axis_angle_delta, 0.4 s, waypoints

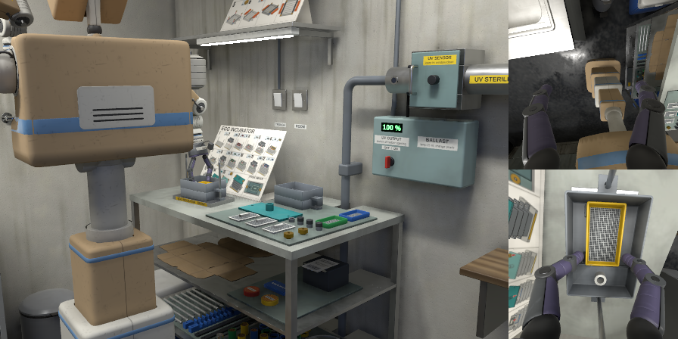R 385 -513 79, -23 -7 -97, -24 97 -1, 60, tips 0 -23 147, 0 53 146. L 430 124 398, 1 0 -100, -1 -100 0, 126, tips 0 75 146, 0 -74 147. Base. Camera -1263 429 458, 80 -58 -18, -59 -81 -1

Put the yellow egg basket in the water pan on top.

right position: -0.1 -0.1 2.4; rotation: 0.70 0.62 0.35 1.0; gripper: 5.1; thumb: 0.0 -0.2 -0.1; index: 0.0 -1.2 0.0
left position: 0.0 -0.1 0.0; rotation: -0.36 -0.92 0.17 0.4
base: 0.0 0.0 0.0
